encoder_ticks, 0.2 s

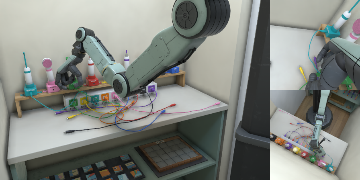R joints 17 44 80 22 -107 -27, 713 -97 146, -25 5 -97, 89 39 -21, 22, tips 22 28 129, 22 85 131, 8 53 89, -13 48 80. Torso joints 664. Base. Camera -127 633 533, 51 -79 -35, -84 -54 -2
2236,2548,2958,2301,826,1744,22,22,28,129,22,85,131,8,53,89,-13,48,80,664,0,0,2048

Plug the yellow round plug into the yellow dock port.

2246,2551,2911,2385,839,1610,22,22,27,129,22,85,131,8,53,88,-13,48,80,664,0,0,2048
